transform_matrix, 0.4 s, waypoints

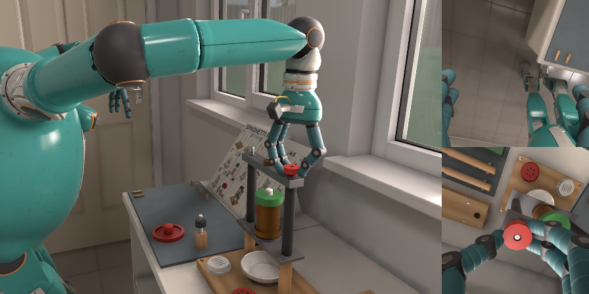R 384 -629 304, -1 0 -100, -23 97 0, 20, tips 0 -18 144, 12 20 146, -12 17 146. L 358 235 287, 0 0 -100, 0 -100 0, 126, tips 0 75 145, 12 -74 147, -12 -74 147. Base. Camera -101 -1084 521, 55 79 -27, 82 -57 1
right matrix: -0.972 -0.233 -0.007 0.384 -0.233 0.972 0.002 -0.629 0.007 0.003 -1.000 0.304; gripper: 0.020; thumb: 0.000 -0.018 0.144; index: 0.012 0.020 0.146; middle: -0.012 0.017 0.146
left matrix: 1.000 0.002 0.000 0.358 0.002 -1.000 -0.005 0.235 0.000 0.005 -1.000 0.287; gripper: 0.126; thumb: 0.000 0.075 0.145; index: 0.012 -0.074 0.147; middle: -0.012 -0.074 0.147
base: 0.000 0.000 0.000

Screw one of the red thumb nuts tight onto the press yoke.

right matrix: -0.784 0.621 -0.007 0.379 0.621 0.784 0.004 -0.631 0.008 -0.002 -1.000 0.304; gripper: 0.005; thumb: 0.000 0.008 0.132; index: 0.012 -0.002 0.138; middle: -0.012 -0.003 0.138
left matrix: 1.000 0.002 0.001 0.358 0.002 -1.000 -0.004 0.234 0.001 0.004 -1.000 0.287
